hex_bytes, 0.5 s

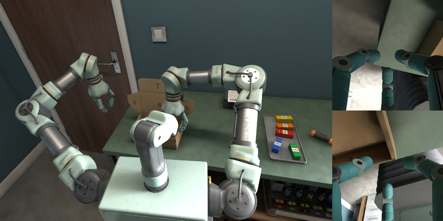R -27 635 688, -8 99 -14, 45 -9 -89, 51, tips 0 -34 147, 29 17 147, -29 17 147. L -344 586 824, 5 100 7, 83 -8 55, 26, tips 0 21 146, 18 -11 147, -18 -10 147. Base. Camera 1580, -5 61 79, 100 9 0

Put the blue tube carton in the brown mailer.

A7D9667D38A37C8C6BA39800800800800800800800800800800800800800800800D1D800800800800800800800800800800800800
